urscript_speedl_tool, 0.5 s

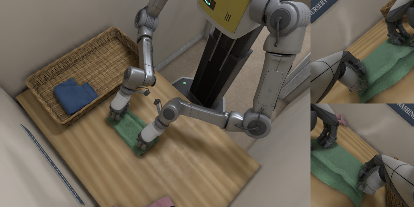R -108 1068 483, -2 100 -2, -64 -3 -76, 14, tips 16 37 134, 25 67 135, 7 67 135, -11 62 131. L 16 1067 356, -2 100 -2, 78 3 62, 22, tips 15 -31 135, 25 -69 135, 7 -69 136, -11 -70 132. Base. Camera 1089, 5 89 46, 100 -6 0

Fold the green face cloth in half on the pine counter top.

speedl(in_tool([0.000, -0.008, 0.000, 0.00, 0.00, 0.00]), a=5) # right
rq_move(217) # right
set_thumb([0.000, 0.000, 0.000]) # right
set_index([0.000, 0.000, 0.000]) # right
set_middle([0.000, 0.000, 0.000]) # right
set_ring([0.000, 0.000, 0.000]) # right
speedl(in_tool([0.002, 0.009, 0.000, 0.00, 0.00, 0.00]), a=5) # left
rq_move(197) # left
set_thumb([0.000, 0.000, 0.000]) # left
set_index([0.000, 0.000, 0.000]) # left
set_middle([0.000, -0.001, -0.003]) # left
set_ring([0.000, 0.000, 0.000]) # left
set_base([0.000, 0.000, 0.000])
